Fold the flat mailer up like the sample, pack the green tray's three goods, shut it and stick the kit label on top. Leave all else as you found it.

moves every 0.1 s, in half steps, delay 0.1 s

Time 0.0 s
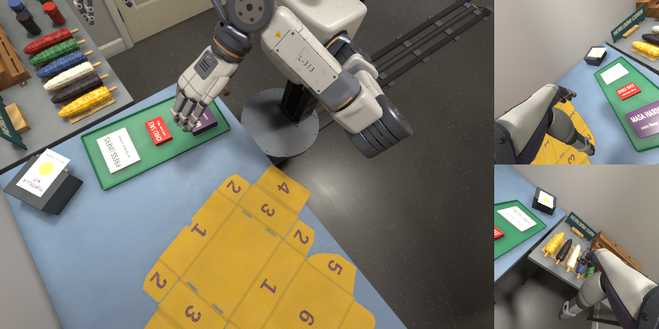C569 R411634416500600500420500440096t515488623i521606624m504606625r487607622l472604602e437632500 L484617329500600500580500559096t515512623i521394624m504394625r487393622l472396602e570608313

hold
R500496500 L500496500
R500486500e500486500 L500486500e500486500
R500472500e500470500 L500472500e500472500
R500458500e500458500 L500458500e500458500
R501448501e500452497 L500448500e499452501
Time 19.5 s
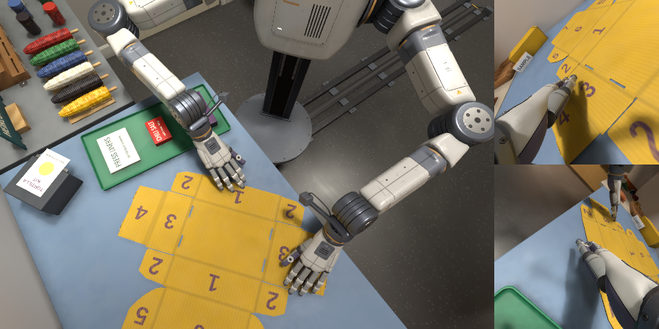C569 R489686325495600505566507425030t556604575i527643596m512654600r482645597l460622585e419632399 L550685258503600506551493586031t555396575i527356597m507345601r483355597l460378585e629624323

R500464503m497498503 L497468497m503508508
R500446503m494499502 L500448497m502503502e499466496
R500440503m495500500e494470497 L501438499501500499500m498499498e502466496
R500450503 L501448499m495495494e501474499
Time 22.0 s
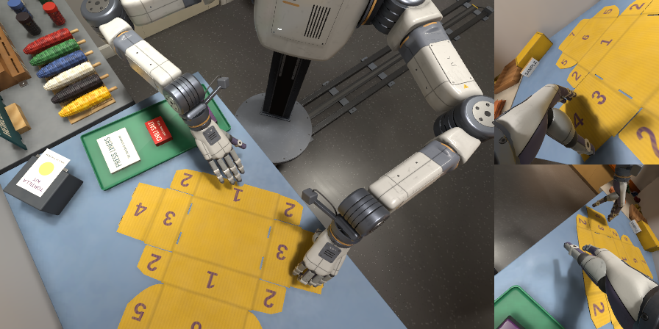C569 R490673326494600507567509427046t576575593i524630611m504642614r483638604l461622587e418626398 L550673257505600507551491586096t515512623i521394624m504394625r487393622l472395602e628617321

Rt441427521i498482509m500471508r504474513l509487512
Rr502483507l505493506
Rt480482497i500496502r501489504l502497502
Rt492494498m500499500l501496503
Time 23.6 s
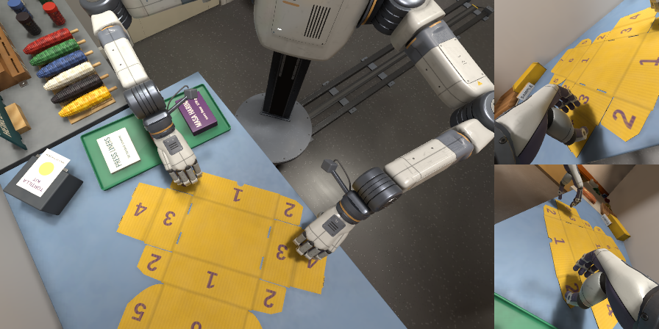C569 R468671312505599491554490417044t515517625i521576626m504576626r488577622l473578609e415627408 L549670269491599494574511566044t515482624i521424626m504423625r487423622l472420610e643620328

R441494465486514491500t500508499i500496499m500497499 L500494535490524512500t500498500i500502500m500501500r500502500
R446496468488512492500t500502500i500498500m500499500 L500496530491522511500t500489498i500506499m500504499l500501500e525502515
R462498476490508495500t500501500i500499500 L500498521494516508500t500503501i500498501m500501501
R475498485494506497500i500501500 L499500511i500498500
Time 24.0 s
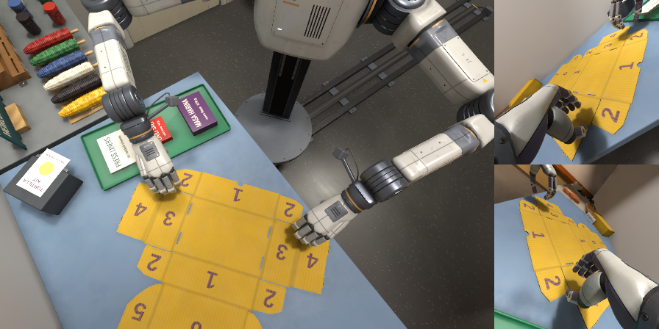C569 R457669305510598482546479414038t515521624i521573625m504574625r488575622l473577609e414628411 L548669276482598489582521552034t515476623i521429625m504426625r487425622l473423609e649622332

Ri500501500 L500500506499504501500
L499498501500502500500
R500500500 L500500500
hold
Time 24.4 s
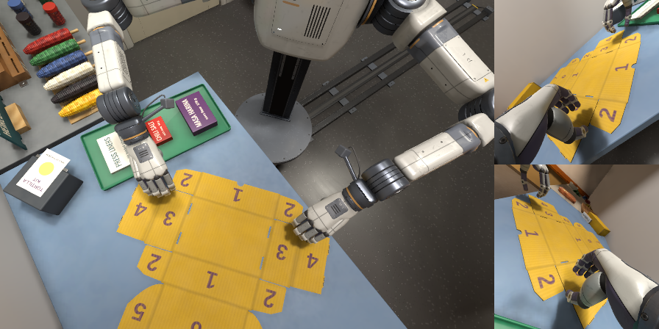C569 R455669303510597480544478413040t515519624i521574625m504574625r488575622l473577609e414628411 L548669277481597489584523550040t515481625i521426625m504425626r487425622l473423609e650622332

hold
R503508500 L500508500
R503518500 L500516500
R504534502e501506499 L499532501
R503544500e501506499 L499544501
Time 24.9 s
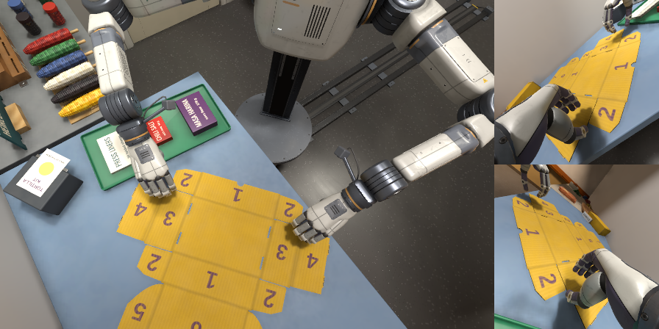C569 R456671303510597480544478413040t515519624i521574625m504574625r488575622l473577609e414629411 L548671277481597488584523550040t515481625i521426625m504425626r487425622l473423609e650622332

R503542500 L500544503
R503534500 L500534500
R503522500 L500524500
R500514500 L500514500
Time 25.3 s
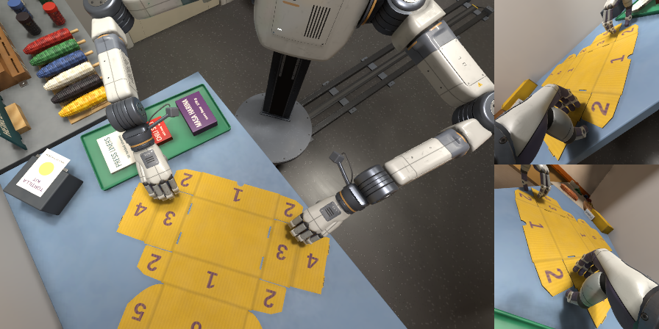C569 R456679303510597480544478413040t515520624i521574625m504574625r488575622l473577609e415630411 L548679277480597489584523550040t515481625i521426625m504425626r487425622l473423609e650626333

R500512500 L500512500
R499512499500500500500 Lt500501500
hold
Rt500498500
Lt500502500
R501510499 L497510500
R504504496 L491504502
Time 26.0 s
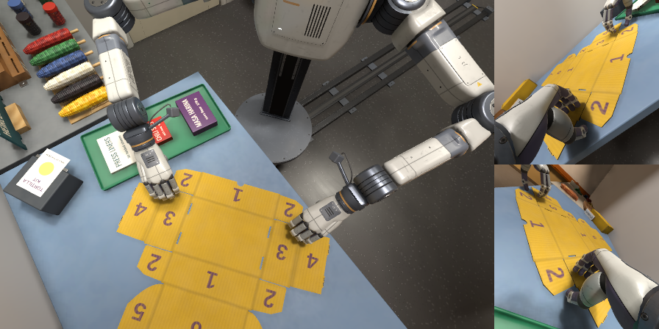C569 R456679304510597480544478413039t515520624i521574625m504574625r488575622l473577609e415631411 L548679277481597489584522550039t515480624i521426625m504425626r487425622l473423609e649626332

R509500495 L486500505t500502500
R513498494t501498501 L480500505
R517500495 L480500505
R517500495 L483500505t501501500
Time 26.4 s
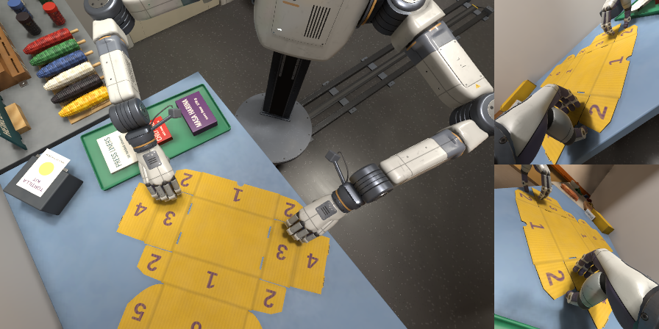C569 R458679303510597480544478413041t514518625i521574625m504574625r488575622l473577609e415631410 L545679278481597489584522550041t514482624i521426625m504425626r487425622l473423609e648626331

R514500495 L487500504t502501501
R510502496t502501500 L491502502t502500501
R509502498t504503500 L494502503t503498501
Rt505505500 Lt504497500
